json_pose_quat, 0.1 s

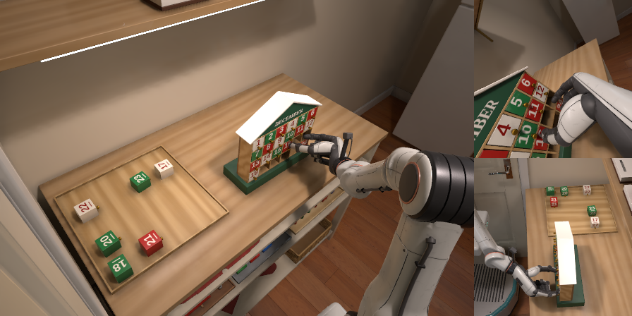R 614 -358 119, 92 27 -30, 19 -95 -25, 48, tips 15 16 176, 22 110 178, 9 62 105, -14 57 93, -31 55 84. Base. Camera 89 345 852, 55 -44 -71, -58 -81 6
{"arm": {"position": [0.614, -0.358, 0.119], "rotation": [0.161, -0.805, -0.006, -0.571], "gripper": 0.048, "thumb": [0.015, 0.016, 0.176], "index": [0.022, 0.110, 0.178], "middle": [0.009, 0.062, 0.105], "ring": [-0.014, 0.057, 0.093], "little": [-0.031, 0.055, 0.084]}, "base": [0.000, 0.000, 0.000]}

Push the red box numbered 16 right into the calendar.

{"arm": {"position": [0.619, -0.356, 0.111], "rotation": [0.163, -0.810, 0.016, -0.563], "gripper": 0.053, "thumb": [0.029, 0.022, 0.177], "index": [0.016, 0.132, 0.176], "ring": [-0.014, 0.056, 0.093], "little": [-0.030, 0.056, 0.083]}}
